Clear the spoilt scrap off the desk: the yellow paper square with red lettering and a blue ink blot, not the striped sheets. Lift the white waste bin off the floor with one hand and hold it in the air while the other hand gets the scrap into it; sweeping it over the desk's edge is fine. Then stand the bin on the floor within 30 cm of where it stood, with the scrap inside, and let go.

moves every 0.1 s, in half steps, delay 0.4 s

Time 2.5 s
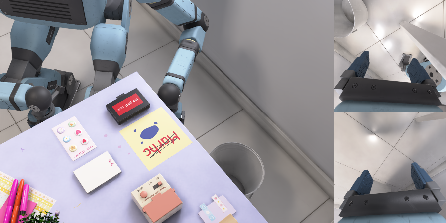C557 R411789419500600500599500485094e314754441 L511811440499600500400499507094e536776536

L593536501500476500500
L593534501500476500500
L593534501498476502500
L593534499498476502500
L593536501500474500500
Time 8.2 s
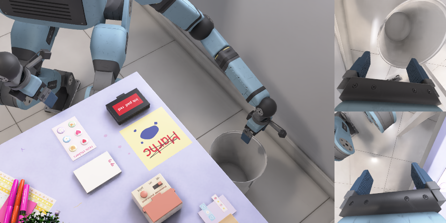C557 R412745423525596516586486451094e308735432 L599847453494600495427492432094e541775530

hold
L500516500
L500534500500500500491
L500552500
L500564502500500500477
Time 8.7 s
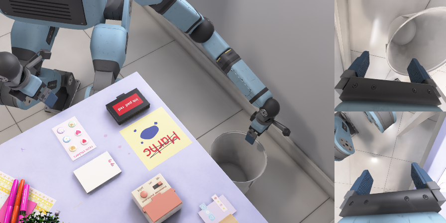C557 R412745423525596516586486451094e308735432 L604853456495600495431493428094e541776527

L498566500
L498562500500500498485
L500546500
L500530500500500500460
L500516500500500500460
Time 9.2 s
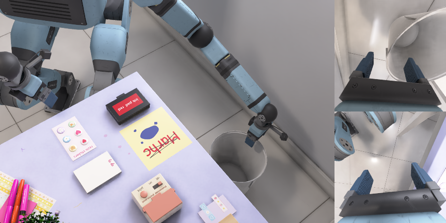C557 R412745423525596516586486451094e308735432 L604864456495600495431492428071e540778522

L500506500500500500465
hold
hold
hold
hold
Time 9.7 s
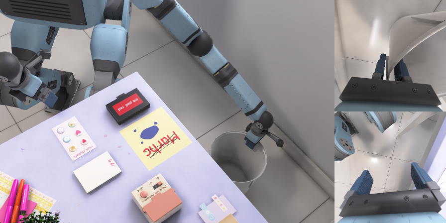C557 R412745423525596516586486451094e308735432 L604875456495600495431493428016e539780514

hold
L500500500
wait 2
R504474498500502500500 L500480500500502500500
R511448495502504498500 L498454500500506500500
R527432489502504496500 L496428502500508502500
R549430479504506496500 L490410501498510502500
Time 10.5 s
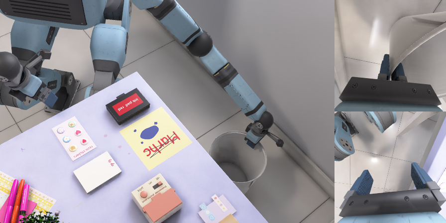C557 R412745423525596516586486451094e308735432 L604876456495600494431492428010e539780514

R570440472509516491500 L484402502496512504500
R582460469514524485500 L475400505498514504500
R588478466516526484500 L467400506498514502500
R591488464516528482500 L459404507498512504500
R591496462514528482500 L453410509498512504500
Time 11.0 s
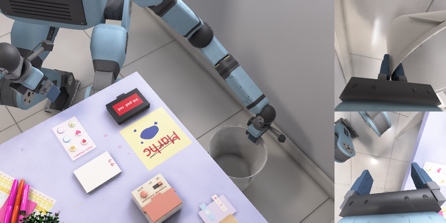C557 R418731420527595518584486447094e315728428 L603861456495600496427493432010e540777525

R591500462514528482500 L447412510498512504500
R593502462516530482500 L442416511498512504500
R593502462516530482500 L440418511498514504500
R591502462514528482500e566504508 L436418513498514504500
R591502462514528482500e565502510 L438418513496512504500
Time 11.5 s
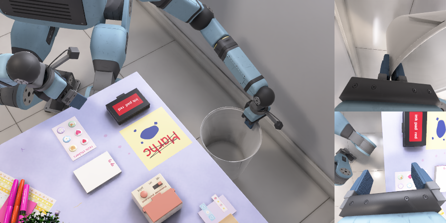C557 R443725411545586522566484426094e335728426 L593835458492600496419491442010e540771542

R591502460516530482500e569500512 L436418513496512504500
R591502460516530484500e563486509 L438418513498512504500
R589500460514528483500e558476507 L436418513500514504500
R585500463514526483500e550462502 L438418511498514504500
R568502472512522485500e527444491 L438418511497512506500
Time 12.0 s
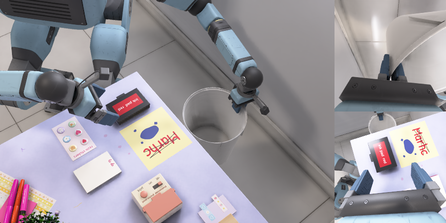C557 R469725400565574521541489410094e354730428 L576812462490599496412490454010e538765555

R545500479507516489500e506424481 L436418513497512506500
R522500484503510494500e495446487 L436418513498514504500
Re496480496 L438418513498514504500e515472514
L440420511498512504500e528458515
L445426510498512504500e523468507
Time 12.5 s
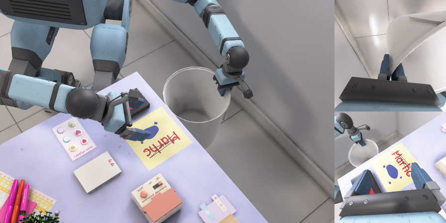C557 R492725391578561514518499402094e369721429 L558789465488599496407487465010e537760562

L457444507500510502500
L471462507500506502500
L486480502
L494492499
hold
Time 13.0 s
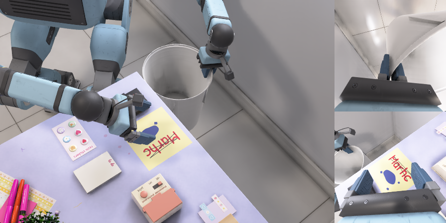C557 R495725389580559511513500401094e369714427 L541768469486599497404486478010e541752566

L500498500500500504500
hold
R500504500
R500520502 L500498500498500504500
R502540504
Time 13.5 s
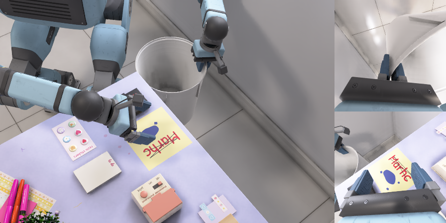C557 R495725389580559511513500401094e369714427 L537763469486599497403486480010e542751565

R502552504
R502554502
R500544502
R500530502500500500481
R500514500
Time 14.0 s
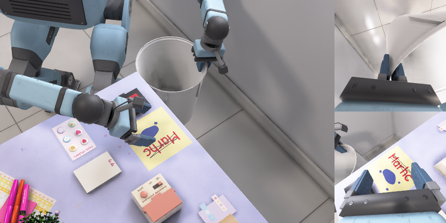C557 R495730389580559511513500401094e369716428 L537763470485599496403484480010e542752565

R502504500500500500462
R504502500e502488496
R504502500500500500490e500486496
R502502500500500500490e500488496
R502502500500500502490e498488498
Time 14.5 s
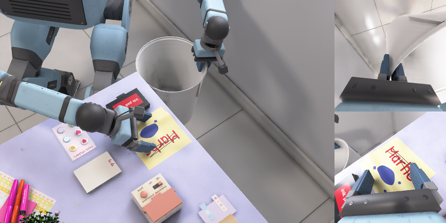C557 R495740390580558511513500401078e369722429 L537763470485599497403485480010e542752565

R502502500500500502490e500486496
R504502502500500500490e500486496
R502502500500500500490
R502502500502500500490
R502502500502500500490
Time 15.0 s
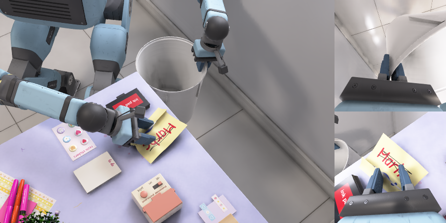C557 R496739390580559510513500401039e369719428 L537763470485599497403485480010e542752565

R502504500500500500490
R500504500500500500490
R500506500500500500491
R500506500500500500492
R500506500500500502494
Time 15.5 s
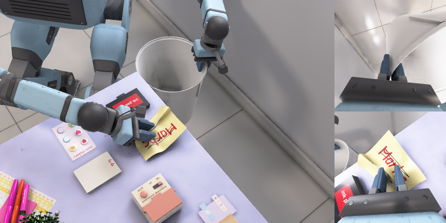C557 R496739390580559511513500401022e369717428 L537763470485599497403485480010e542752565

R500506500500500502495
hold
hold
hold
hold
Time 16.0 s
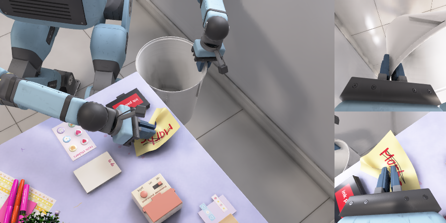C557 R496739390580559511513500401006e369717428 L537763470485599497403485480010e542752565

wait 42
R502486500502498498500
R501464506502494498500e502482496
R503442525500492496500e495472491
R507436547501490492500e485478492
R508456571503490492500
R510480590503488492500
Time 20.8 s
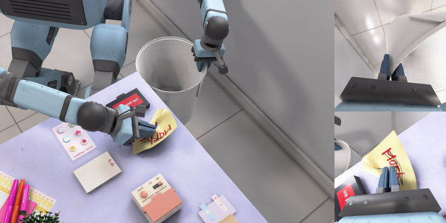C557 R496737390581558512515501401003e369717428 L537763469485599497403484480010e542752565

R511494598503488492500
R513500600503488492500
R513502600503488492500e494514501
R513502598503488492500
R511502598503488492500
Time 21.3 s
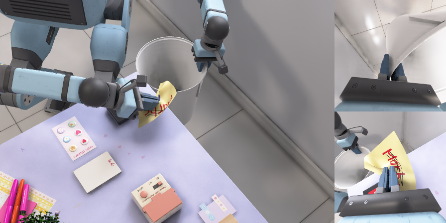C557 R498725408583552521524501403003e365714426 L537763470485599497403484480010e542752565

R511502600503488490500
R511510598501488492500e509520507
R511520594501488492500e513522510
R512536584503492494500e513526512
R512548570502496498500e513524512
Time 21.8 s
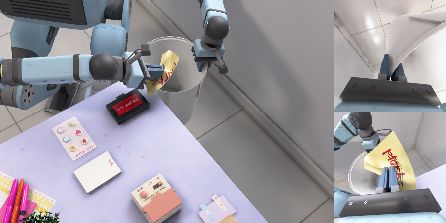C557 R502726436583545531535501406003e364719427 L537763470485599497403484480010e542752565

R508546549e511518509
R505536529e506510505
R502520514e504506502
hold
hold
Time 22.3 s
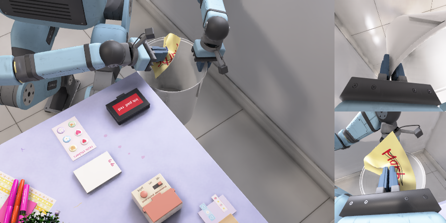C557 R505735459583541538542500409003e367725429 L537763470485599497403484480010e542752565

hold
R500500498500500500540
R500500500500500500540
R500500500500500500540
R500498500500500500540
R500498500500500500534
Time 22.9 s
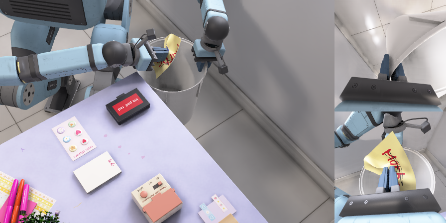C557 R505738462583541538542500409003e368727430 L537763470485599497403485480010e542752565

hold
hold
hold
hold
hold
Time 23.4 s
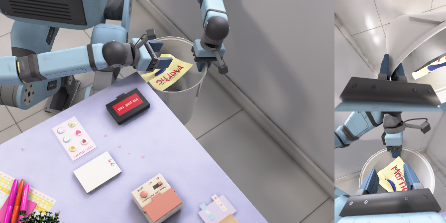C557 R505738462583541538542500409066e368727430 L537763470485599497403484480010e542752565

hold
hold
R496498500 L502500498
R485490494498502504500 L513514493500496504500
R471478489497502508500 L526532487500492502500
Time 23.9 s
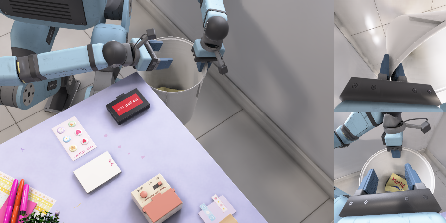C557 R505738462583541538542500409066e368727430 L537763470485599497403485480010e542752565

R459466485495504511500 L541554481500488502500
R450458482494506513500 L553570476500484504500
R446456480494506515500 L560578473500482504500
R446458482494504515500 L562580471500482502500
R450458482494504515500e463438486 L562580471500482502500
R454462483494504513500e463436488 L562580471500482502500
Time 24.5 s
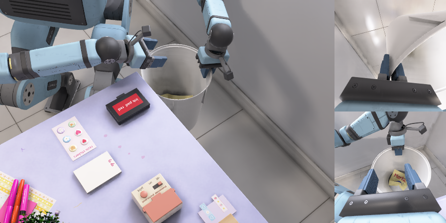C557 R499734460581546535540500408066e363719427 L543771467485599496405485474010e541753564

R465470488497504510500e473456493 L562582471500482502500
R479482494497502506500 L562580471500482504500
R490492497 L564578471500482504500
R498500498500500502500 L564580471498482502500
R500500500 L562580469498482502500
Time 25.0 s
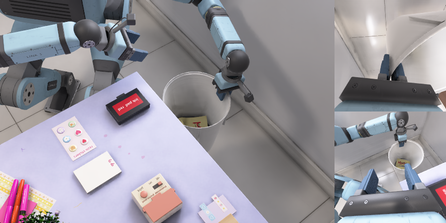C557 R485722454576559528535500406066e352702422 L560794459487599494411485458010e541760558

L562580469500482502500
L562580471500482502500
L560582473498482502500
R500500500 L558584472498484502500
L553586474498484502500
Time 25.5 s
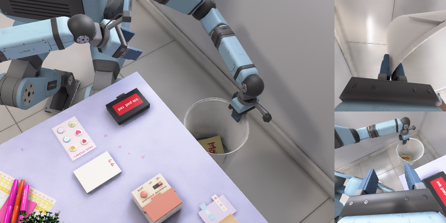C557 R482720453574562526534500406066e350699421 L578818451487599492420485442010e543766546

L543590479498490502500
L534594484498496502500
L521598488
L509596493
L500580498
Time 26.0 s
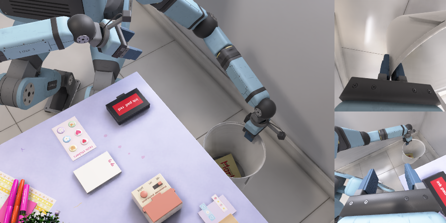C557 R482720453574562526534500406066e350699421 L594842444489599490431486429010e544773528

L500558498
L500538498
L500524498
L500510500
L500502502500500500500
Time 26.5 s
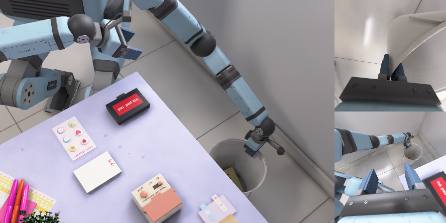C557 R482720453574562526534500406066e350699421 L599869442490599490432486428010e542778510

hold
hold
L498502500500500498533
hold
hold
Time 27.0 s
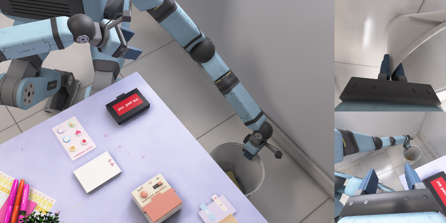C557 R482720453574562527534500406066e350699421 L599876442490599489432485428010e541779505

hold
hold
hold
L500490500500500500523
L502470500
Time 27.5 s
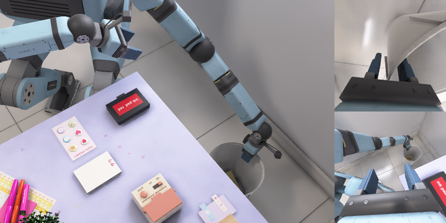C557 R482720453574562527534500406066e350699421 L599876442490599489432486428043e540779505

L502446500
L500424500
L500410500
L500408500
L500418500
L500438500
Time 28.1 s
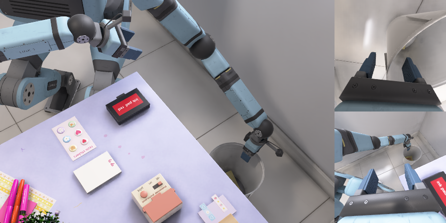C557 R482720453574562527534500406066e350699421 L599869442491599489432486428066e541778511

L500462500
hold
L500498500
hold
hold
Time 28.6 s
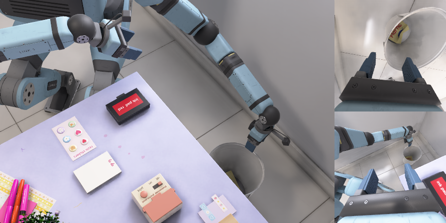C557 R482720453574562527534500406066e350699421 L599847442491599489432486428066e545773523

hold
hold
hold
hold
hold
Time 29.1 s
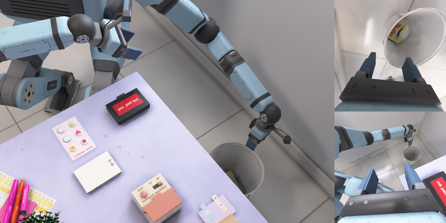C557 R482720453574562527534500406066e350699421 L599845442490599489432486428066e545773524

hold
hold
hold
hold
hold
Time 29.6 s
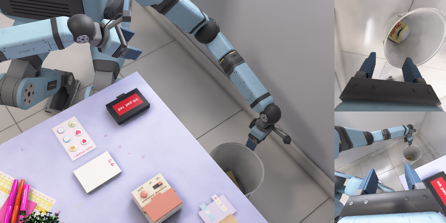C557 R482720453574562527534500406066e350699421 L599845442490599489432486428066e545773524

done
